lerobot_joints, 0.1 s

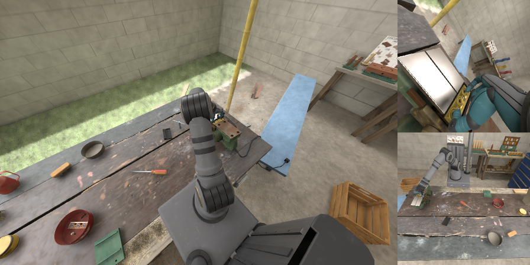R joints 18 40 -21 92 -35 49 79, 384 -351 939, -27 3 -96, -9 -100 -1, 29, tips 14 11 91, 13 68 92, 6 37 53. Torso joints 593. Base. Head -38 52. Camera -1 111 1559, 49 -39 -78, -62 -78 0
{"j1.pos": 18.1, "j2.pos": 40.1, "j3.pos": -20.7, "j4.pos": 91.8, "j5.pos": -34.8, "j6.pos": 49.1, "j7.pos": 79.3, "grip.pos": 36, "thumb_x.pos": 14.2, "thumb_y.pos": 11.5, "thumb_z.pos": 90.6, "index_x.pos": 13.0, "index_y.pos": 68.4, "index_z.pos": 91.7, "middle_x.pos": 5.6, "middle_y.pos": 37.4, "middle_z.pos": 53.3, "t1.pos": 592.9, "forward.pos": 0.0, "left.pos": 0.0, "turn_left.pos": 0.0, "pan.pos": -38.3, "tilt.pos": 51.5}

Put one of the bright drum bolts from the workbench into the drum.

{"j1.pos": 18.2, "j2.pos": 38.6, "j3.pos": -20.6, "j4.pos": 91.1, "j5.pos": -34.4, "j6.pos": 50.9, "j7.pos": 77.7, "grip.pos": 35, "thumb_x.pos": 13.6, "thumb_y.pos": 11.3, "thumb_z.pos": 90.6, "index_x.pos": 12.9, "index_y.pos": 67.2, "index_z.pos": 91.6, "middle_x.pos": 5.6, "middle_y.pos": 36.9, "middle_z.pos": 58.4, "t1.pos": 593.0, "forward.pos": 0.0, "left.pos": -0.2, "turn_left.pos": 0.0, "pan.pos": -38.2, "tilt.pos": 51.5}
